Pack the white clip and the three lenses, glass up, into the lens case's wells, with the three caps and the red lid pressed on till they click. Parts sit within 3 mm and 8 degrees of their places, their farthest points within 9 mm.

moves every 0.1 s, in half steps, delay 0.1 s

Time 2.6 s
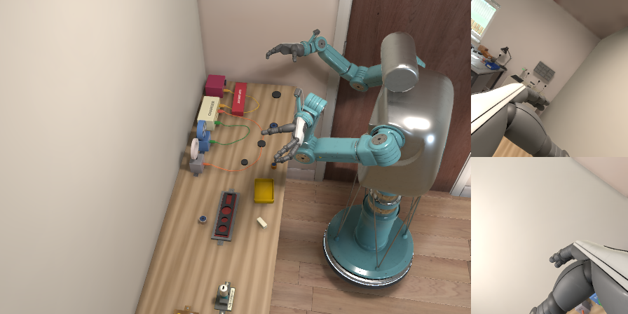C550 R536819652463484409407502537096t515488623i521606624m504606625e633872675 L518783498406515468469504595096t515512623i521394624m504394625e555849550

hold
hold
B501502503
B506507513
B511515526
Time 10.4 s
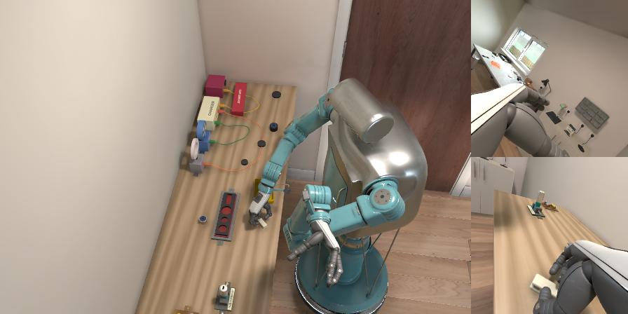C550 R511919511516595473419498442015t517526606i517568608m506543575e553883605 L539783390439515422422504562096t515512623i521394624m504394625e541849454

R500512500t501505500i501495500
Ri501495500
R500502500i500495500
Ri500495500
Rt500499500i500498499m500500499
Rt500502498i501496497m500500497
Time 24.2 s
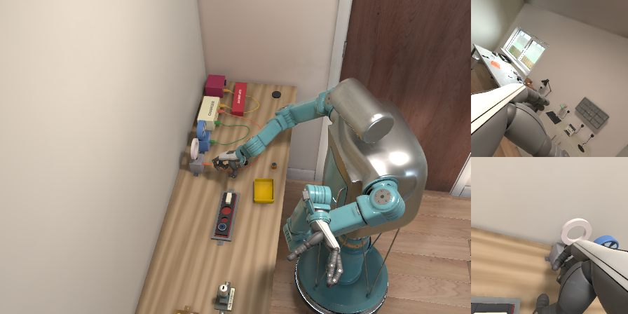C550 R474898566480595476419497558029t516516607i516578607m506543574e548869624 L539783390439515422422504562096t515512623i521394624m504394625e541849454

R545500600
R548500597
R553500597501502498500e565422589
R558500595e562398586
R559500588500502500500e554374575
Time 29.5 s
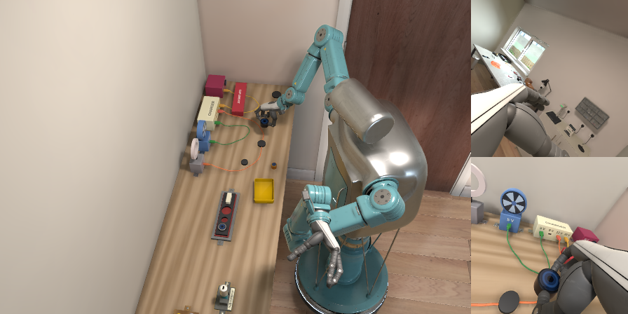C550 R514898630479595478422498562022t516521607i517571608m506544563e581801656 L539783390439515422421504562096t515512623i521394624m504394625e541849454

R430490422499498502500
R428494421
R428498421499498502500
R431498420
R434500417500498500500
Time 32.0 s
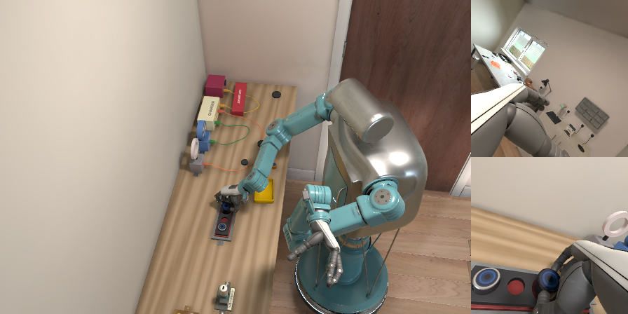C550 R474913526481595475417498556022t516521607i517571608m506544563e533870592 L539783390439515422422504562096t515512623i521394624m504394625e541849454

R499500502
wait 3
R500502500
R500506500497500501500
R500508500
R500508500
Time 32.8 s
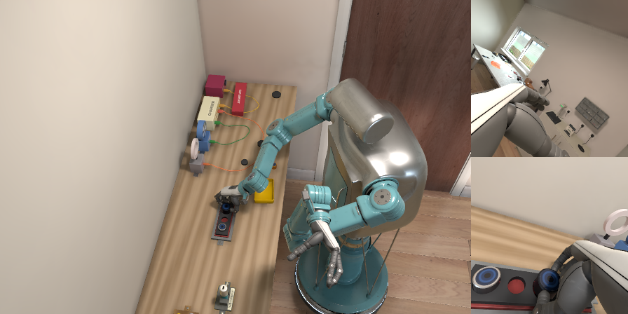C550 R474915526481595474417498556022t516521607i517571608m506544563e533871592 L539783390439515422422504562096t515512623i521394624m504394625e541849454

R500508500
R500510500
R500508500
R500508500
R500506500t501505499i501496499
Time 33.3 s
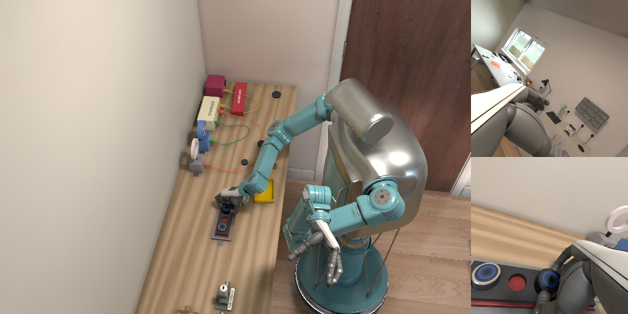C550 R474917526481595474417498556022t516521607i517571608m506544563e534871592 L539783390439515422422504562096t515512623i521394624m504394625e541849454

Rt500501500i500499500
Rt500499500i500501500
Rt500498500i500502500
Rt499497500i500502500
Rt499497500i500502500
Rt499496500i499503499
Rt500498500i499503500m500499504
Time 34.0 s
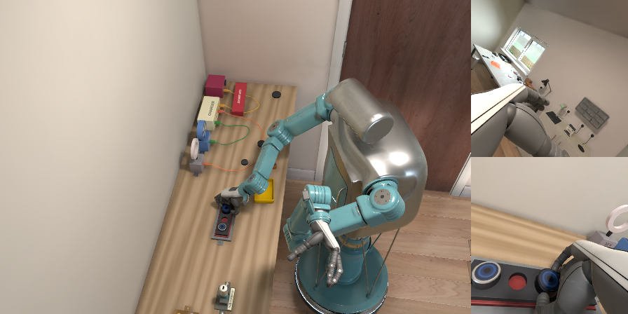C550 R474917526481595474417498556028t516517607i517575608m506544563e534871592 L539783390439515422422504562096t515512623i521394624m504394625e541849454

Rm500500506
Ri500501500m500500506
Rt500501500m500500506
Rm500500505
hold
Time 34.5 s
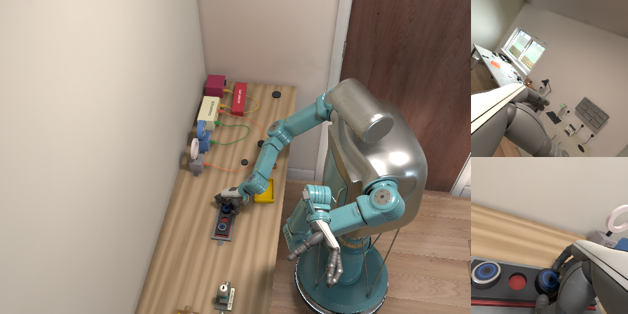C550 R474917526481595474417498556030t516516607i516577607m506544571e534871592 L539783390439515422422504562096t515512623i521394624m504394625e541849454

Rm500500502
hold
R500490500500498500500
R501470503500496500500e490486513
R507454519500490500500t501506499i500495500
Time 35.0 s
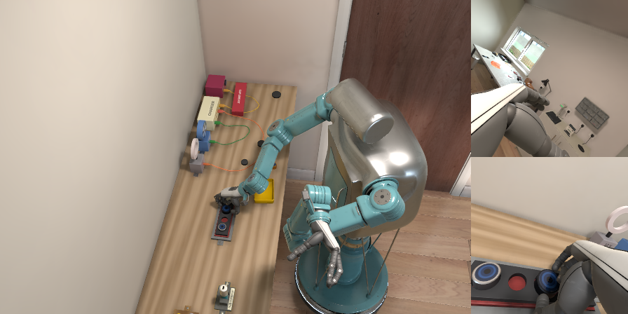C550 R474914527481595474416498555029t516516607i516577607m506544574e533870593 L539783390439515422422504562096t515512623i521394624m504394625e541849454

R516446542500480500500
R528456568500472500500i501495500
R538476586500468500500i500497500
R546492591501468498500t500501500i500498500e543462627
R555498591501468498500t500498500i500499500e552450623
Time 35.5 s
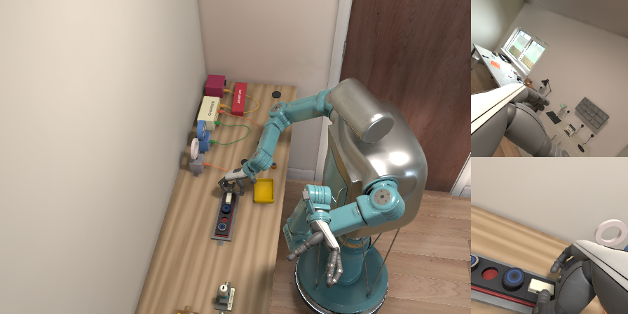C550 R483905545488595470405498533020t517523606i517571607m506544574e539863620 L539783390439515422422504562096t515512623i521394624m504394625e541849454

R562500586500468500500t500501499i501496499e561442616
R568500582500468500500t500501500i500499500
R574500578501466498500t500502500i500498500
R576500574501466498500i499502501
R579502572500468500500
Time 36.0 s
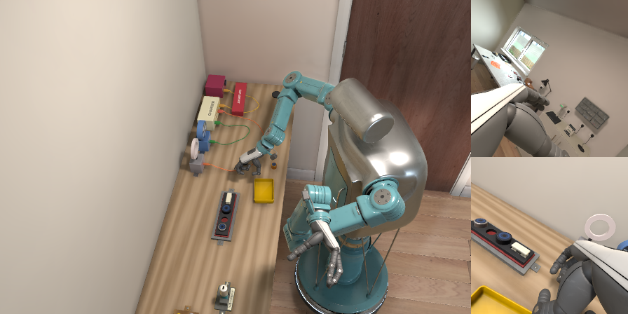C550 R502905567497595469400498502018t517523606i517569607m506544574e557844647 L539783390439515422422504562096t515512623i521394624m504394625e541849454

R581504568500468500500
R579512567500468500500
R578522564500468500500
R567532555500470500500
R548542540501474498500
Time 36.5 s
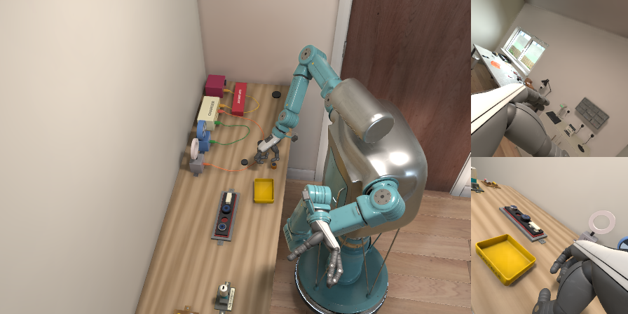C550 R523910584505595469404497473019t517524606i517571608m506544574e571822657 L539783390439515422422504562096t515512623i521394624m504394625e541849454

R529542522501482498500
R515532511
R505518504500498500500
hold
hold
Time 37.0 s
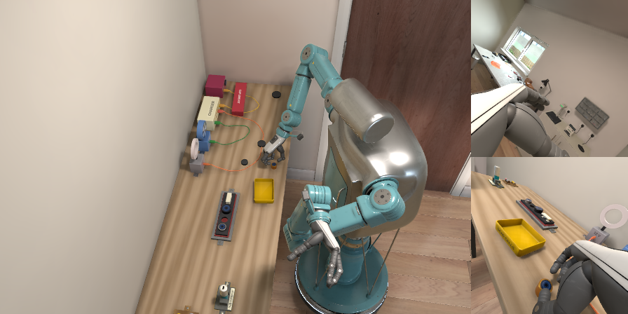C550 R527917587508595470406497465019t517524606i517571608m506544574e572823657 L539783390439515422422504562096t515512623i521394624m504394625e541849454

hold
R501510498
R499520497
R499520497
R500516500t501502500i501497500
R500510500t501505500i501495500
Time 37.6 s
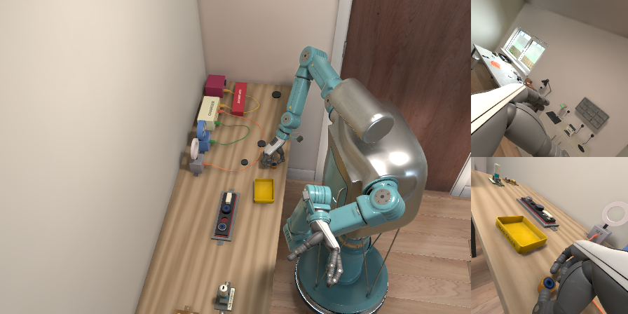C550 R527920587508595470406497465019t517524606i517571608m506544574e571826656 L539783390439515422422504562096t515512623i521394624m504394625e541849454

R500506500i501495500
Ri500495500
Rt500499500i500497500
Rt499499499i500497498
Rt500503498i501495497m500500497
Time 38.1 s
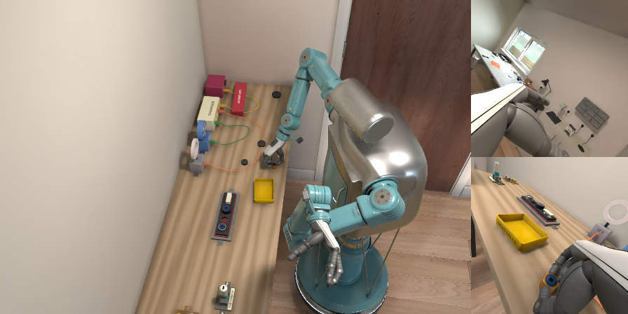C550 R527921587508595470406497465013t517527606i517565608m506544574e571827656 L539783390439515422422504562096t515512623i521394624m504394625e541849454

R500498500t500507497i501493496
R498480499m500500497
R495460496500502500500t501508497i502491497m500500497
R483444479500508500500m500500497
R468438459500512500500m500500497
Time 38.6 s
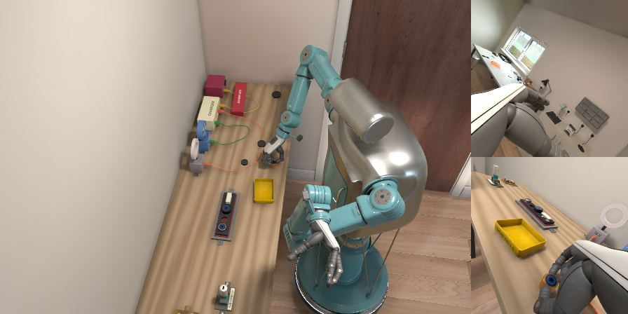C550 R526914585507595470405497468011t518528606i518565608m506544569e571823657 L539783390439515422421504562096t515512623i521394624m504394625e541849454

R455448440500514500500i501491496m500500497
R446460427500516500500
R443472419500516500500m500500497
R440480415500516500500e436588457
R437488416500516500500e427584443
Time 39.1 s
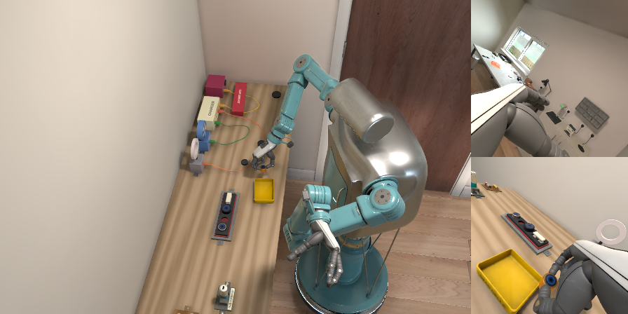C550 R511904565504595469402498481011t518528606i518565608m506544565e561839650 L539783390439515422421504562096t515512623i521394624m504394625e541849454

R437492416500516500500t499507497m500501498
R437498416500516500500
R437500416499516502500
R437502416499516502500
R437504416499518502500e441542403
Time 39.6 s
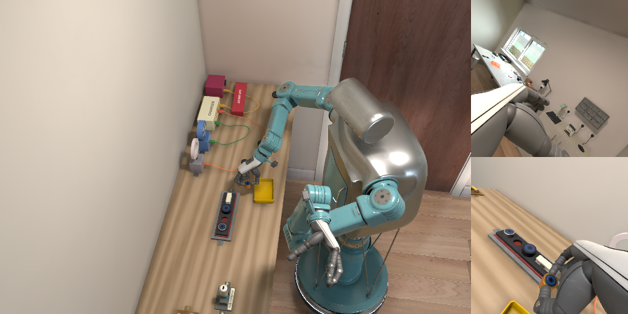C550 R494903543499595469400498496012t518528606i518565608m506545563e542858629 L539783390439515422421504562096t515512623i521394624m504394625e541849454

R437506416499518502500
R437510416501516503500
R441518418500516500500
R444526421500516500500
R453534439499514502500
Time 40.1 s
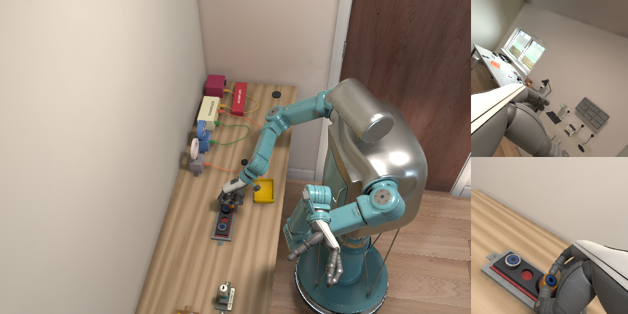C550 R476908518494595470401498513012t518528606i518565608m506545563e531866601 L539783390439515422421504562096t515512623i521394624m504394625e541849454

R466538458499510502500
R483532479499506502500
R494522493
R498512499
hold
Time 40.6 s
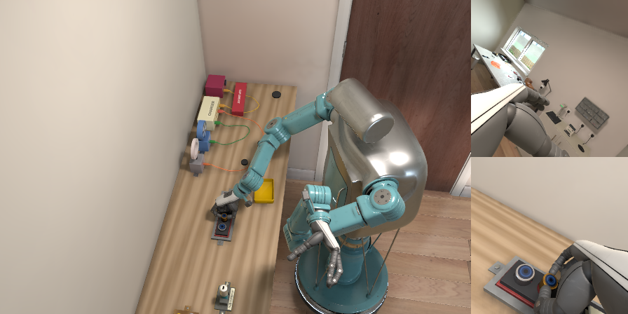C550 R472914514492595470401497517012t518528606i518565608m506545563e531868592 L539783390439515422422504562096t515512623i521394624m504394625e541849454

R500502500
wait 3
R500502500
R499504502501500498500
R499508502
R500508500501500498500e495496498
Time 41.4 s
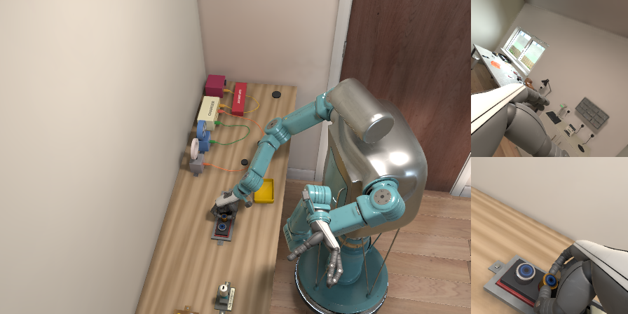C550 R472915514493595470401498517012t518528606i518565608m506545563e531868592 L539783390439515422422504562096t515512623i521394624m504394625e541849454

R501508498
R500508500
R500508500
R500508500
R500506500t500504498i501495498
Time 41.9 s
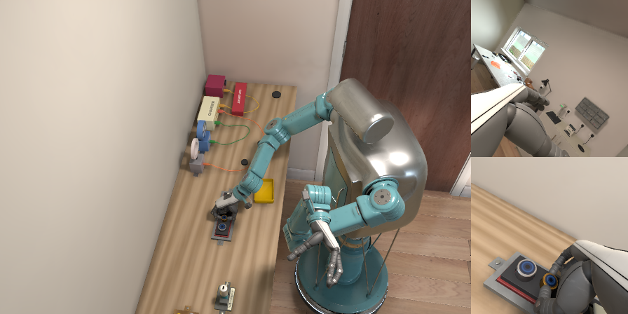C550 R472917514494595470401499517012t518528606i518565608m506545563e531868591 L539783390439515422422504562096t515512623i521394624m504394625e541849454

Rt500499500i500499500
Ri500501500
Rt500498500i500502500
Rt500497500i500503500
Rt500497501i500503500
Rt499497500i499504500m500500501
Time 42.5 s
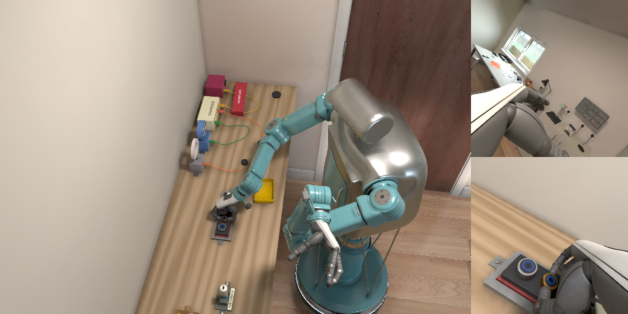C550 R472918514494595470401499517016t518526607i518567608m506545563e531868591 L539783390439515422422504562096t515512623i521394624m504394625e541849454

Ri499502500m500499505
Rm500498507
Rm500498508
Rm500500506
Rm500501504
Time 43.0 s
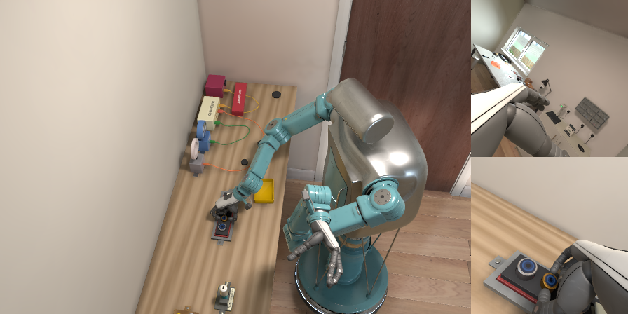C550 R472918514494595470401499517018t517523607i517570608m506543571e531868591 L539783390439515422422504562096t515512623i521394624m504394625e541849454

hold
hold
R499480502t499495500i499505499m500500501
R500456504502502501500t499492501i499509500
R500432520505504504500i499508500
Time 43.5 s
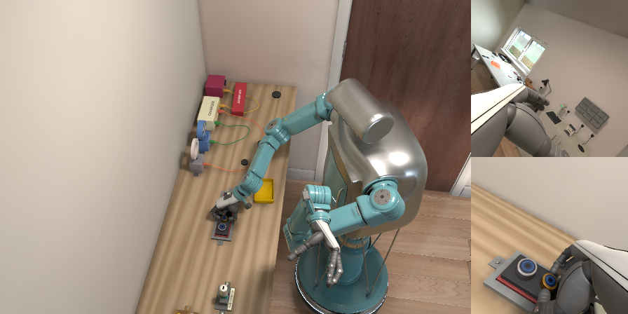C550 R472913515493595471402498517025t516519607i516574608m506544574e530867592 L539783390439515422422504562096t515512623i521394624m504394625e541849454

R500420538507506508500
R501426564509506509500e491470553
R502440587509506509500e499470570
R503456600509508509500e510476579
R502470606509508509500e519478583
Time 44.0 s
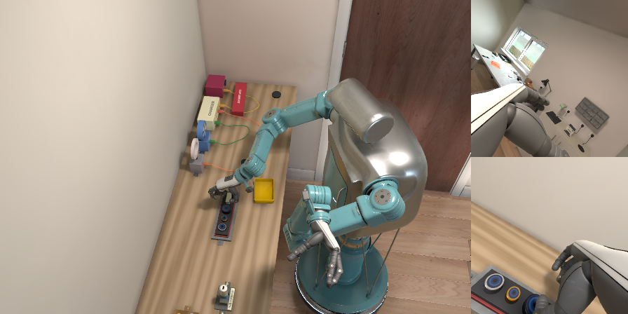C550 R473896531485596478403490522031t516515607i516579608m506544574e530861607 L539783390439515422422504562096t515512623i521394624m504394625e541849454

R501482608511506509500e528476583
R502490611511506509500e535476582
R502494611512508508500e539474579
R502498611512508508500e542470576
R507498611512506508500
